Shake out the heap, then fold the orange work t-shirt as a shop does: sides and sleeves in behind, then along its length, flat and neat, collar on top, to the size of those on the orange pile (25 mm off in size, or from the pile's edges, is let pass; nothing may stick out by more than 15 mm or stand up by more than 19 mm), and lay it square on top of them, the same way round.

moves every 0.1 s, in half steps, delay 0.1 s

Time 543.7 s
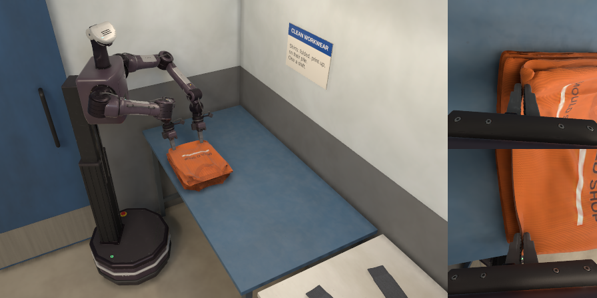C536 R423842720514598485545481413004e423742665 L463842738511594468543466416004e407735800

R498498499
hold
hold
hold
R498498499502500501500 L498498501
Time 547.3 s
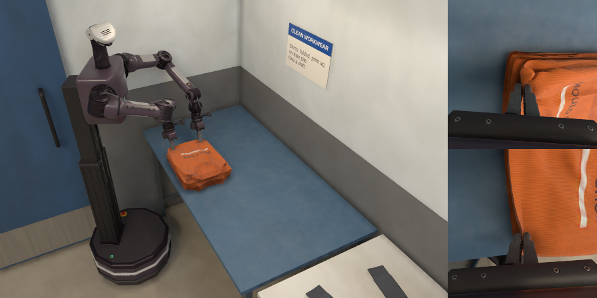C536 R421843722509599492546488412004e423743662 L461843741511594467543466416004e405735803

hold
hold
hold
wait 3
R494498502 L494498502502500501500
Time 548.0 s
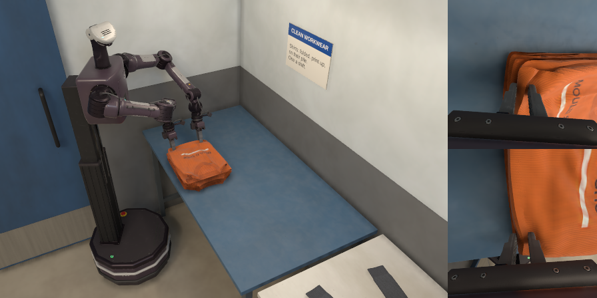C536 R421843722510599492546489412018e423743662 L461843741511594467543466416019e405735803

R493498504502500501500 L493498504505500503500
R492498508507500502500 L492496508509500504500
R491496513509500504504 L491496513512500505503
R489496515512500505500 L488494516512500507500
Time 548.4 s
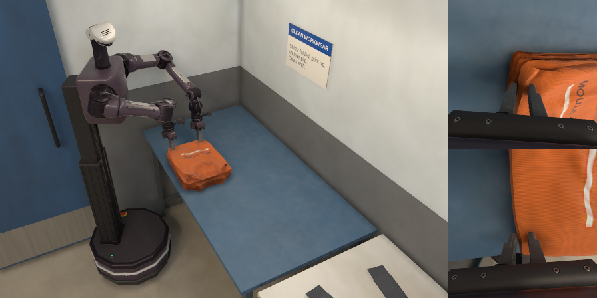C536 R420843724508600495546492411019e424743661 L460843743509596472544471415019e406734802

R488496516512500507500 L486494518514498507500
R486494518512500507500 L488494518516500506500
R488492518514500507500 L488494518517500508500
R489490515514500505500e506496484 L490488517515500509500
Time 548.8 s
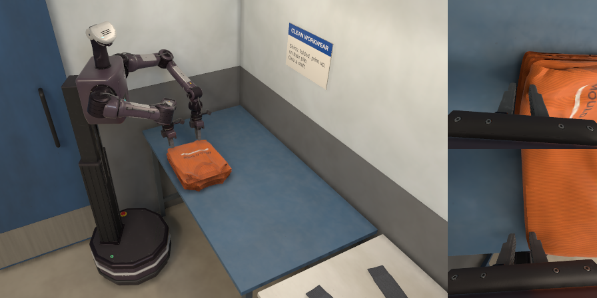C536 R418842728503600505546503411023e424744658 L458842747504598482545483412022e408732800

R491484513512500505500 L491482515514500507500
R492478510507500504500 L490476511512500505500
R493474506505500503500 L493472506509500504500
R497472495 L499470498505500503500
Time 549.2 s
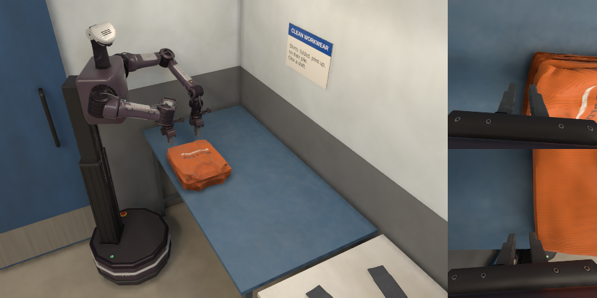C536 R417839731500599512546510412023e425743655 L456839750499600491546492411022e410730799

R500474484 L505472488502500501500
R501474481 L511474485502500501500
R501474481498500499500 L511474485502500501500e521486478
R501474481 L511474487502500501500
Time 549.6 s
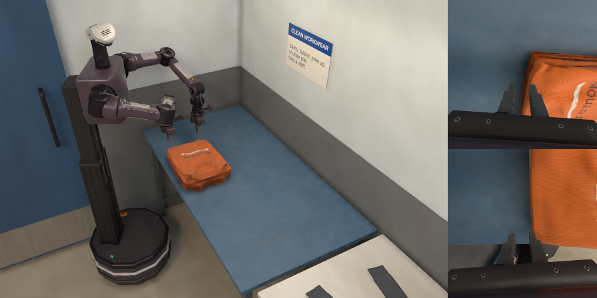C536 R417833729499599513546512412023e427741651 L458833749498600494546496411022e412727797

R500474484 L509474487502500501500
R499476482498500499500 L509474487504500501500
R499476482 L509474487
R501474481 L509474485502500501500
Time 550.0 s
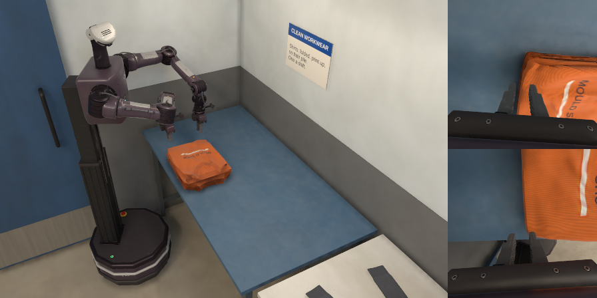C536 R417827725500599511546509412023e428738648 L461827746496600496546498411022e415724794

R503474481498500499500 L511474485
R502480477 L510478483501500502500
R506484474499500496500e505484480 L511484479499500504500
R509486473e505484478 L510486477
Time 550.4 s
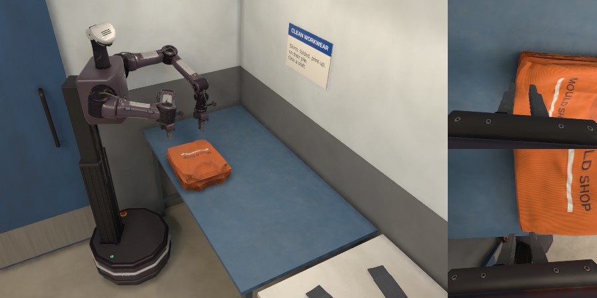C536 R418823721501600510546508411023e429736645 L463822743495600497546499411022e417722791

R509486473501500496500e504488474 L512486474499500502500
R507486473501500496500e502490477 L510486475499500502500
R507486473499500496500 L510484477499500502500
R509486473498500494500 L511484479499500502500
